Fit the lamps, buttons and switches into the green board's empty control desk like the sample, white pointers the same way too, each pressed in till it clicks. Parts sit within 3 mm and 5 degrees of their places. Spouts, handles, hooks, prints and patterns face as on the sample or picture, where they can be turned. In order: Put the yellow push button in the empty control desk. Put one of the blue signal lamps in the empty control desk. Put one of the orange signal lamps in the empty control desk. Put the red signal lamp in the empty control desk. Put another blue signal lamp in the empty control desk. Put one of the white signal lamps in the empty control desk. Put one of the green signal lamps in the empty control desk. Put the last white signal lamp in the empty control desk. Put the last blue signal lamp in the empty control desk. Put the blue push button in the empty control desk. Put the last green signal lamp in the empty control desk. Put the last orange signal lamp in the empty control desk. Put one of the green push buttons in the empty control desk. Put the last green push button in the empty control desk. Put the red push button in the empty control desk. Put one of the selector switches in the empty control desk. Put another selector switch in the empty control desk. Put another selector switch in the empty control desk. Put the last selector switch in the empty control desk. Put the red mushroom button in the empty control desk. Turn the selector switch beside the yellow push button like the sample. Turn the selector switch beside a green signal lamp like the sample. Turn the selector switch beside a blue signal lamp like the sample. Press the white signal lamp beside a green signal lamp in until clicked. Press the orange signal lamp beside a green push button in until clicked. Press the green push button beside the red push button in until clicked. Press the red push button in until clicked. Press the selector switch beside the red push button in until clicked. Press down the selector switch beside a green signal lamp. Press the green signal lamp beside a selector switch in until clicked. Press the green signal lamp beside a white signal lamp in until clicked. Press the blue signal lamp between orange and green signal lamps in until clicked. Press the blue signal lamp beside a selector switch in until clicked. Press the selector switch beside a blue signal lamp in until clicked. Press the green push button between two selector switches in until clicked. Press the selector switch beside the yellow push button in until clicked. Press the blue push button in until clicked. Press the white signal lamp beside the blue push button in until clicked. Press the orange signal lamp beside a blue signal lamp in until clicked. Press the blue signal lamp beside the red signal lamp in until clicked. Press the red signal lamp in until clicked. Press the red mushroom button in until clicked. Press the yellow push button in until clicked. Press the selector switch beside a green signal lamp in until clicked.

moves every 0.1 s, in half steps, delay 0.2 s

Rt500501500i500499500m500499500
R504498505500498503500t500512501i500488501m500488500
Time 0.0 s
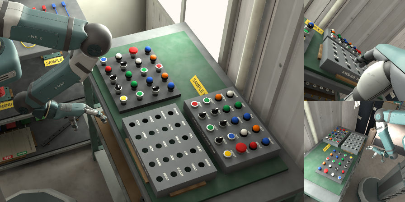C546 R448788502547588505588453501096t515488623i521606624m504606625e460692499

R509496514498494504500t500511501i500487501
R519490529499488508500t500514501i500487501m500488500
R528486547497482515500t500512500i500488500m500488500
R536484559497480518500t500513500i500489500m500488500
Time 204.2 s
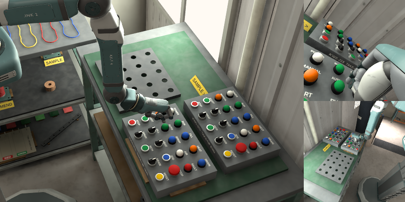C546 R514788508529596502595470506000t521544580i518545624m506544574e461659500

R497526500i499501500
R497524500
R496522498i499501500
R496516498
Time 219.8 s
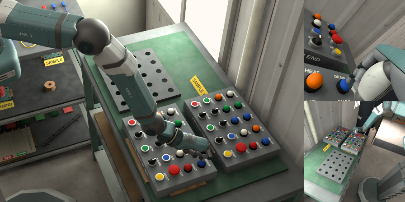C546 R546793469530595495594469484000t521544580i518546624m506544574e461675480

R488470492500502500500
R467478486500504500500i500502501
R449490480500506500500
R444498476500506500500
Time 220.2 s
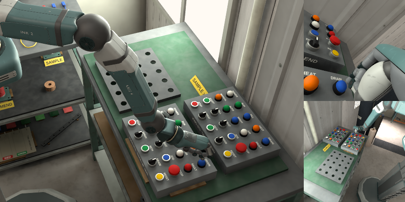C546 R545789469529595495594470483000t521544580i517547624m506544574e461670480

R459508482
R481516490500502500500
R493524498
R497526500
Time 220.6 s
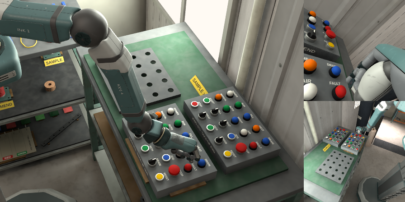C546 R535788464529595494593470480000t521544580i518548625m506544574e460665477

R497526500
R497522500
R494522499
R496518501i499500500
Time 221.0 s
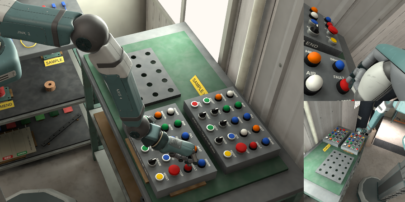C546 R534792464530595494593470480000t521544580i518547624m506544574e460669476

R499492498
R497468497
R487458490501502502500
R467466486501504502500
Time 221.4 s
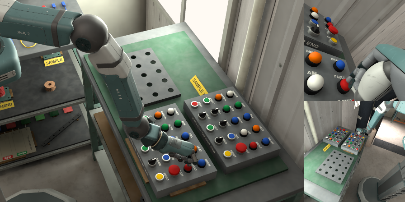C546 R534792464530595494593470480000t521544580i517548625m506544574e460668476

R449484480500506500500
R444498476500506500500
R462508482
R482516491500502500500
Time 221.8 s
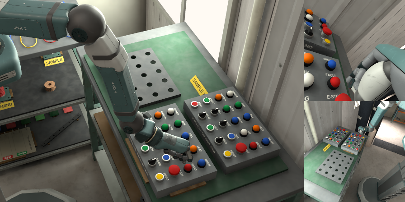C546 R528786461529595493593470477000t521544580i517548625m506544574e459660474

R493524498
R497526500
R497524500
R494524499
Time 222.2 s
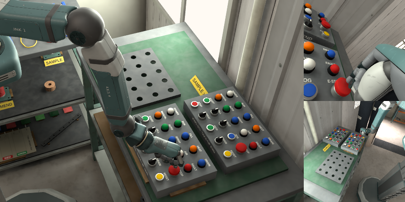C546 R522789459529595492592470475000t521544580i517548625m506544574e459661472

R494526499
R496520501i501497499
R499498498
R500478497i501496499
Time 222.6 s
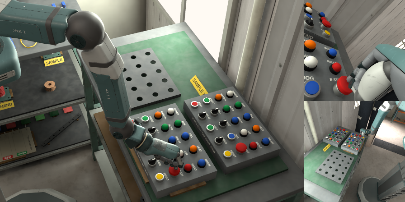C546 R522790459530595492592468475000t521544580i517550625m506544574e459664472

R488472492500502503500
R466480487500504500500i500499500
R448498478500506500500
R444516473500508500500i499501500
